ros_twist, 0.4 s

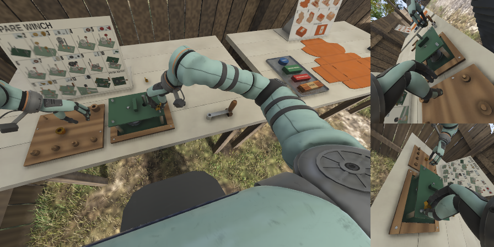R 426 -17 128, 0 0 -100, 50 87 0, 9, tips 13 29 104, 20 50 105, 5 50 105. L 472 276 87, 0 0 -100, -27 96 0, 26, tips 13 -20 105, 20 -59 106, 5 -59 106. Base. Camera 129 -20 498, 47 -17 -87, -28 -96 4

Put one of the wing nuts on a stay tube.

right_twist: {linear: {x: 0.002, y: 0.000, z: -0.013}, angular: {x: 0.00, y: 0.00, z: 0.00}}
right_gripper: {position: 0.000}
right_thumb: {thumb_x: 0.000, thumb_y: 0.000, thumb_z: 0.000}
right_index: {index_x: 0.000, index_y: 0.000, index_z: 0.000}
right_middle: {middle_x: 0.000, middle_y: 0.000, middle_z: 0.000}
left_twist: {linear: {x: 0.000, y: 0.000, z: 0.000}, angular: {x: 0.00, y: 0.00, z: 0.00}}
left_gripper: {position: 0.026}
left_thumb: {thumb_x: 0.000, thumb_y: 0.000, thumb_z: 0.000}
left_index: {index_x: 0.000, index_y: 0.000, index_z: 0.000}
left_middle: {middle_x: 0.000, middle_y: 0.000, middle_z: 0.000}
cmd_vel: {linear: {x: 0.000, y: 0.000}, angular: {z: 0.000}}
